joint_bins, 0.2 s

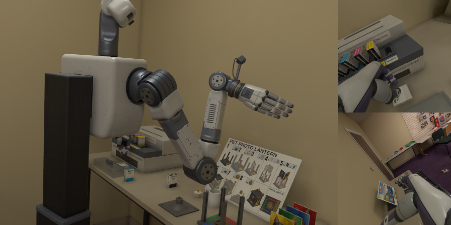R joints 28 13 17 141 120 105 -94, 368 -523 524, 66 -66 -36, -71 -71 0, 96, tips 15 -12 123, 21 106 124, 4 106 125, -13 107 122, -28 104 102. L joints 39 62 -62 70 107 -33 -25, 562 421 95, -7 -25 -97, -97 23 1, 1, tips 15 -35 124, 16 -58 124, 6 -44 73, -10 -40 65, -21 -39 59. Torso joints 851. Base. Camera -704 -888 632, 78 61 -15, 63 -78 7

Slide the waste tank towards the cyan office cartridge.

128 128 128 128 128 128 128 255 128 128 128 128 128 128 128 128 128 128 128 128 128 128 128 126 126 131 125 134 127 122 19 128 128 128 128 128 128 128 128 128 128 128 128 128 128 128 128 128 128 128
